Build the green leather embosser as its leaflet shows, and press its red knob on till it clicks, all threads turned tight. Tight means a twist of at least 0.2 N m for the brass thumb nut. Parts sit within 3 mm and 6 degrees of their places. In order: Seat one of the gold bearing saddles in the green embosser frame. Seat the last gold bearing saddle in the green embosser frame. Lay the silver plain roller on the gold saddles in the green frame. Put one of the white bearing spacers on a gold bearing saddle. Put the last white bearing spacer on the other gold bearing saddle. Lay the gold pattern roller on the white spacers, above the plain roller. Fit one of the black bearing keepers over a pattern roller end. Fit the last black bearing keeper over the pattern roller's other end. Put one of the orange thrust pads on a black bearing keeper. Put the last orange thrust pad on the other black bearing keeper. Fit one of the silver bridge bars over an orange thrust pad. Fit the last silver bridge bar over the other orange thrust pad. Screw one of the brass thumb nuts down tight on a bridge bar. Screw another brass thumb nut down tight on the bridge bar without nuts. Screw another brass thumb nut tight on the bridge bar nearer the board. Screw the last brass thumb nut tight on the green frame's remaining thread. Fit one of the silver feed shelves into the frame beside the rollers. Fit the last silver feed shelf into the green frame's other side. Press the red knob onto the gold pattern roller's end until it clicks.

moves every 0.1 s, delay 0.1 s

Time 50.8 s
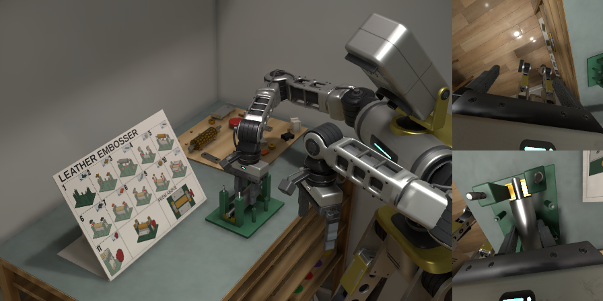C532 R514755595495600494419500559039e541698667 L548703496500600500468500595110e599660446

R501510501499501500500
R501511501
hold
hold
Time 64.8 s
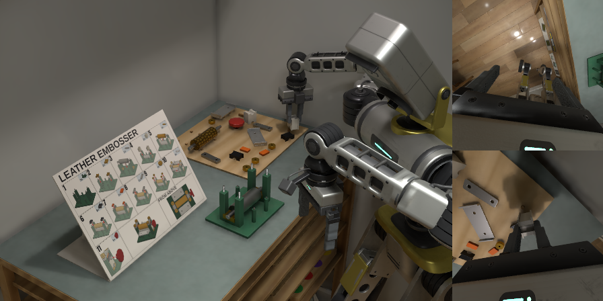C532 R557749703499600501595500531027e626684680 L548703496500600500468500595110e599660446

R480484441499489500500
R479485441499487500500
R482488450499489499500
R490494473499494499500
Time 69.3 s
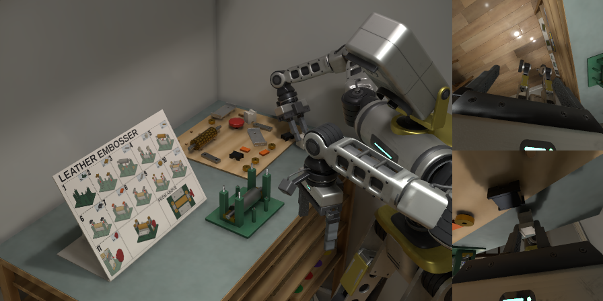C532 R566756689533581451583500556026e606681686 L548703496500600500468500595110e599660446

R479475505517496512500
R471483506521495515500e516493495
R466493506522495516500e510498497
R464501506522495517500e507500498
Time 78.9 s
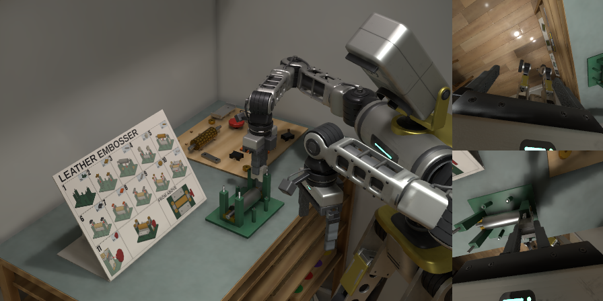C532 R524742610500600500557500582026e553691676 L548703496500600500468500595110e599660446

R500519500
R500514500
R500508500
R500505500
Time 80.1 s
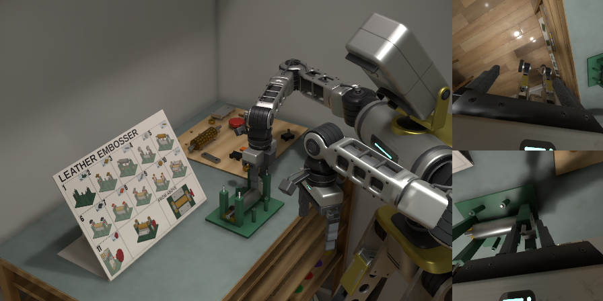C532 R524750610500600500557500582036e553692676 L548703496500600500468500595110e599660446

R500482500
R500474500
R499468504500499500500
R499464519500494500500
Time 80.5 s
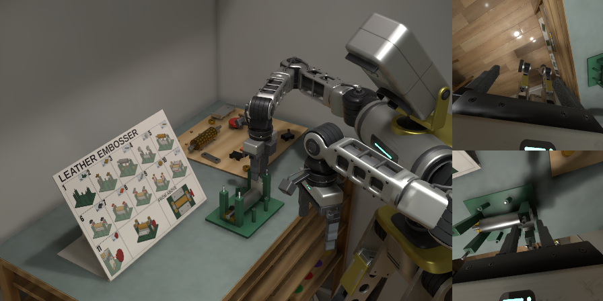C532 R524739611499600500557500582036e554691677 L548703496500600500468500595110e599660446

R500466537500489499500
R500480552500486499500
R499495561500483500500
R499505565501481500500e553498516
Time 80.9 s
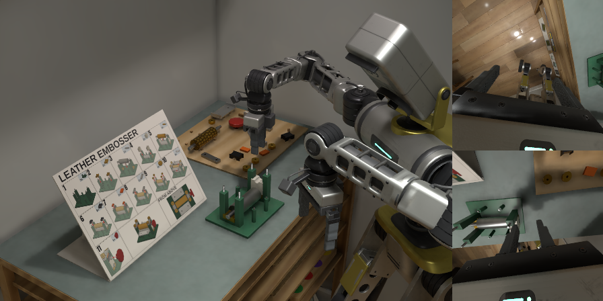C532 R524730632500600499539501592036e572687685 L548703496500600500468500595110e599660446

R499508566501479500500e546500509
R499509565500478500500e539500505
R499509565501477500500
R499509566501477500500
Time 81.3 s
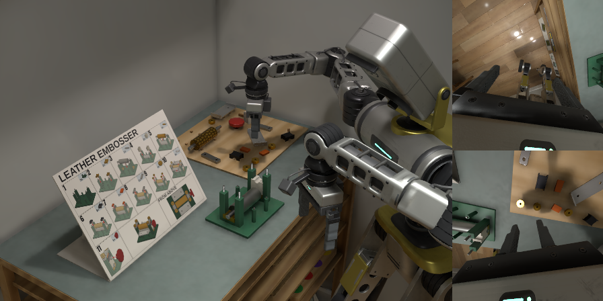C532 R523733660500600499508501600036e590687687 L548703496500600500468500595110e599660446

R499509566501476500500
R498509565501476500500
R498509565501477500500e503501500
R498510565501478500500e497503500
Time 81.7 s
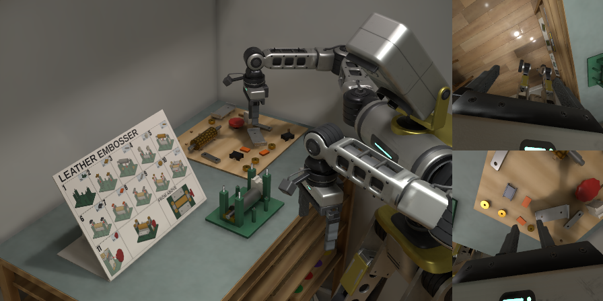C532 R523737689500600499473501596036e595686688 L548703496500600500468500595110e599660446

R498510566501479500500e490502500
R498509566501481500500e482501500
R498510564501483500500e476502499
R498511557501486500500e471504498
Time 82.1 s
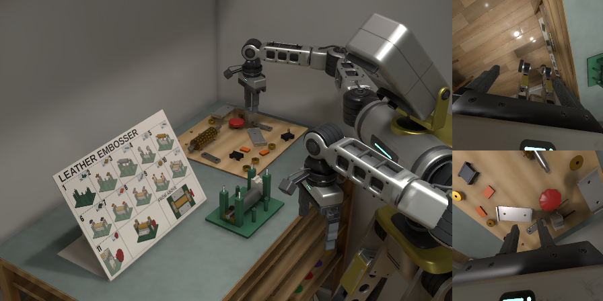C532 R522741718500600499447501585036e587687687 L548703496500600500468500595110e599660446

R497512548501489500500
R497512533
R497513518502498500500
R498511507
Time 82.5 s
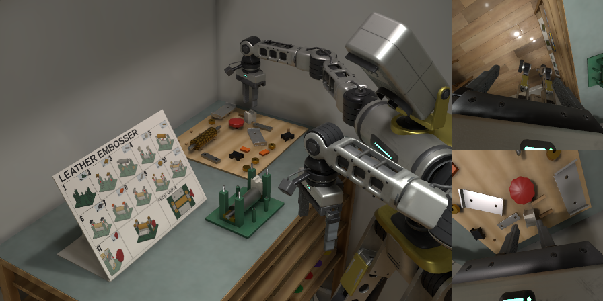C532 R522747733500600499439501579036e576689686 L548703496500600500468500595110e599660446

R498508502
R499504500
hold
hold
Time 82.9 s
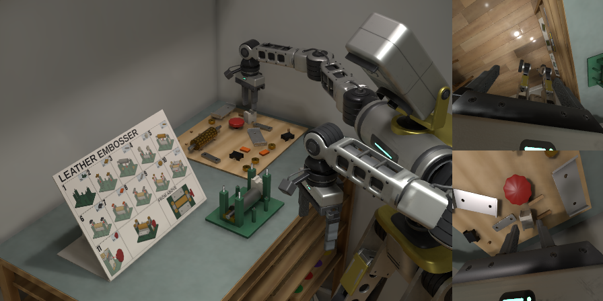C532 R522749733500600500439500579036e575689686 L548703496500600500468500595110e599660446

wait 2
R501511500499499500500
R502520500499498501500
R501519500
R501514500
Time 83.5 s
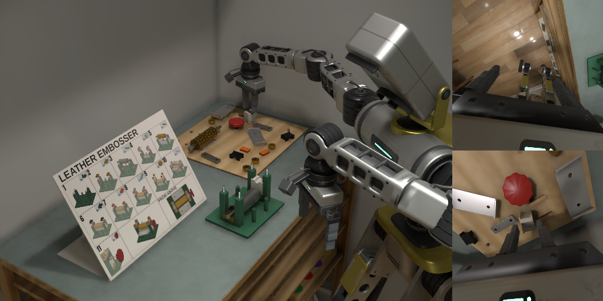C532 R522754733500600499437500578036e575689686 L548703496500600500468500595110e599660446

R500509500
R499506500
hold
R500501500500500500463
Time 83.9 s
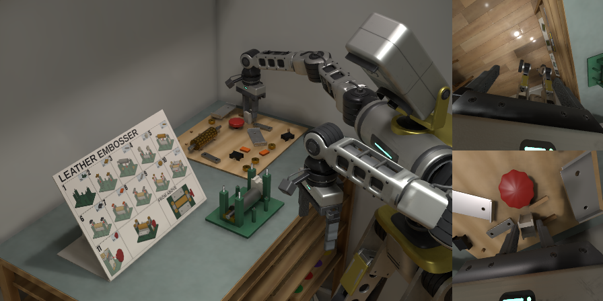C532 R522758733499600499437500578036e574690685 L548703496500600500468500595110e599660446

hold
hold
hold
R500498500
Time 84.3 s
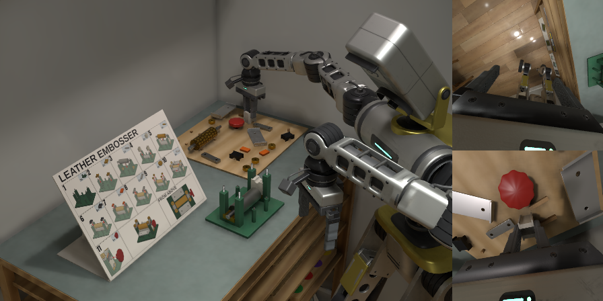C532 R522758733499600499437500578026e574690685 L548703496500600500468500595110e599660446

R500490500
R500481496500501500500
R498474480500504500500
R495471463500507500500
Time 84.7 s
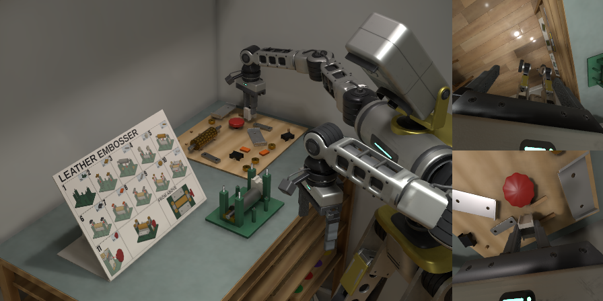C532 R522751730499600500439500580026e579688686 L548703496500600500468500595110e599660446

R493476450500510500500
R493483441499513499500
R492488437499514499500e514501501
R492491436499515500500
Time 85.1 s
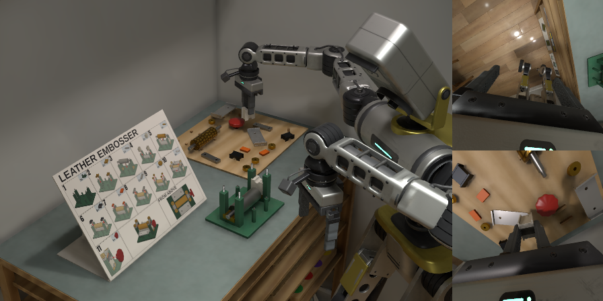C532 R519742706500600501454499589026e589687687 L548703496500600500468500595110e599660446

R492492435499516500500
R493492436499518499500
R492491436499518500500
R492491435499519500500
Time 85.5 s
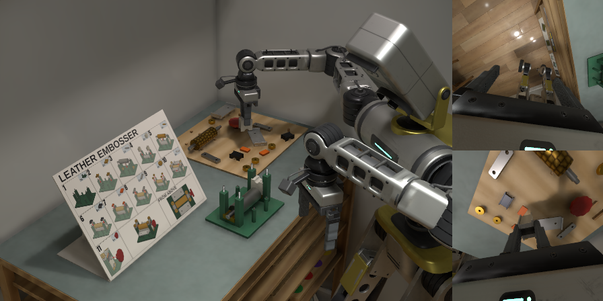C532 R516738678499600501479499598026e587686687 L548703496500600500468500595110e599660446

R492491435499519499500
R491492435498519499500
R491492435499519500500
R492491436499519500500
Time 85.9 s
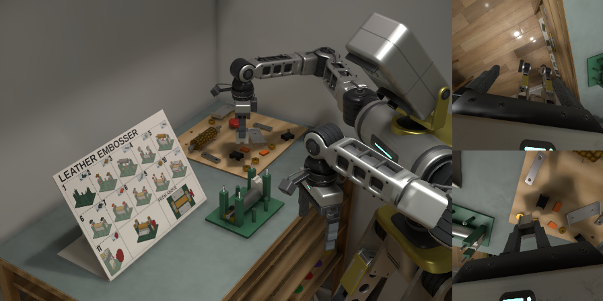C532 R512734650500600501508499600026e574687685 L548703496500600500468500595110e599660446

R492491437499519500500
R492491437499518500500
R492491437500517500500e450502475 Le500500500
R492491437500516500500e451499469
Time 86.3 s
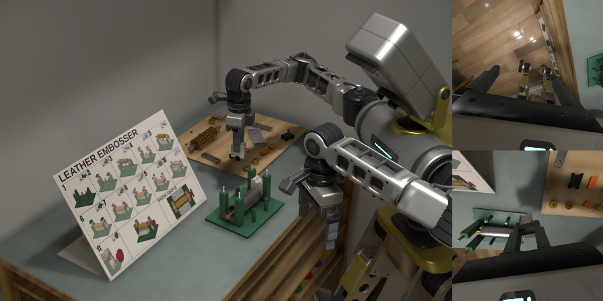C532 R509730622500600500534500594026e554689677 L548703496500600500468500595110e599660446

R492490437499515500500e452498464
R493491438499514500500e455497459
R493493440499512500500e460496457
R493495445499510500500
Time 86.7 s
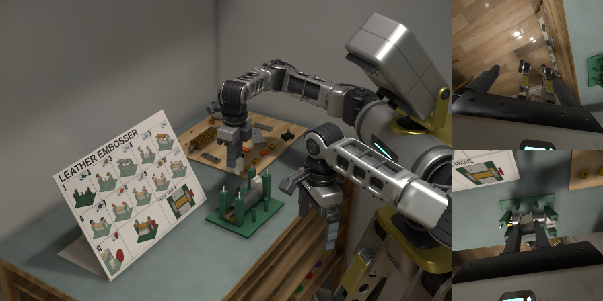C532 R506726595500600500553500585026e534688659 L548703496500600500468500595110e599659446

R495499459500506500500
R497502474500503501500
R498505487
R499506496499500500500
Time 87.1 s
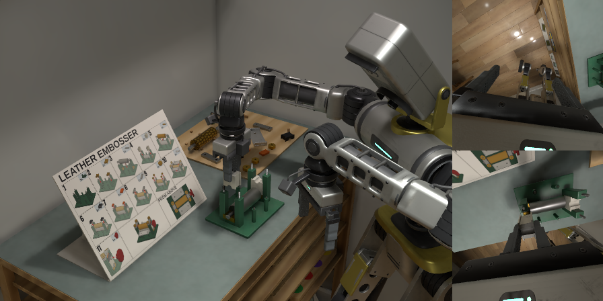C532 R504727582500600500558500582026e527688648 L548703496500600500468500595110e599659446

R500504500
hold
hold
R500500500
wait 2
R499506500
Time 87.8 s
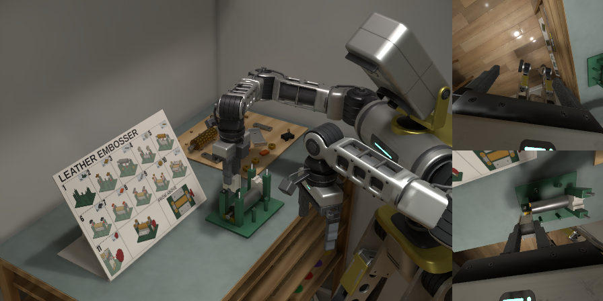C532 R504728581500600500558500582026e527688648 L548703496500600500468500595110e599659446

R499512500
R499513501500501500500
R500511501
R500510500
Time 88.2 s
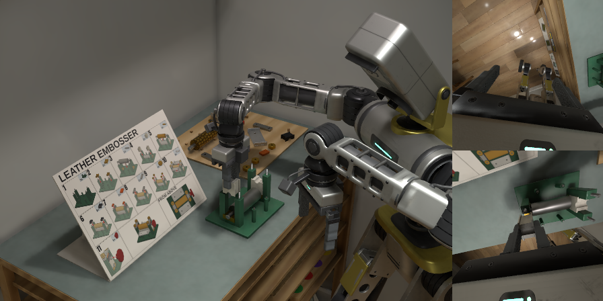C532 R504733582500600500558500581026e527690649 L548703496500600500468500595110e599659446

R500511500
R500516500
R500521500
R500524500
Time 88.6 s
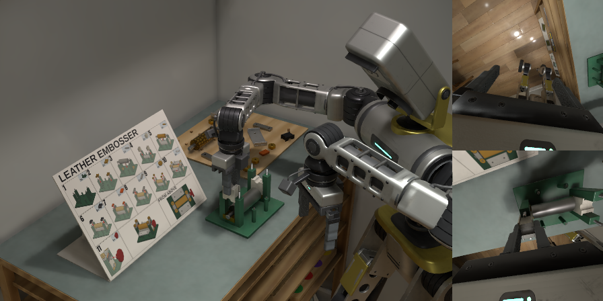C532 R504739582500600500558500581026e527693649 L548703496500600500468500595110e599659446

R500524500
R500519500
R500514500
R500510500
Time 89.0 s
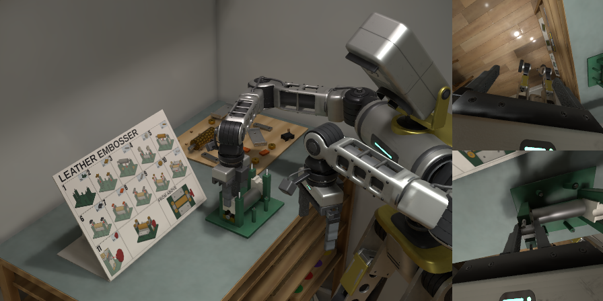C532 R504748581500600500558500581026e528697650 L548703496500600500468500595110e599659446

R500505500
hold
R500501500
hold
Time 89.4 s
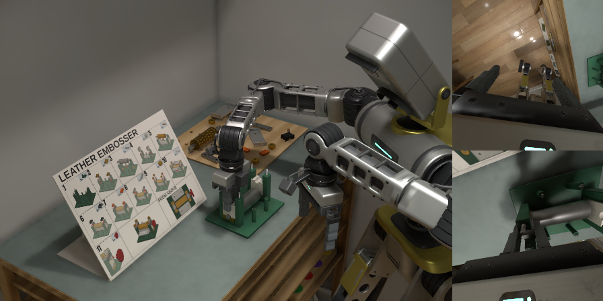C532 R504750581500600500558500581026e528697650 L548703496500600500468500595110e599659446

hold
R500501500500500500510
hold
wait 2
R500495500e499495499
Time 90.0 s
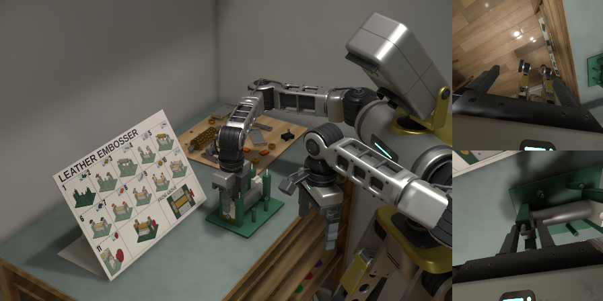C532 R504750582500600500558500581036e528697650 L548703496500600500468500595110e599659446

R500486500e499491500
R500476500
R500469501500499500500
R498465512500494500516
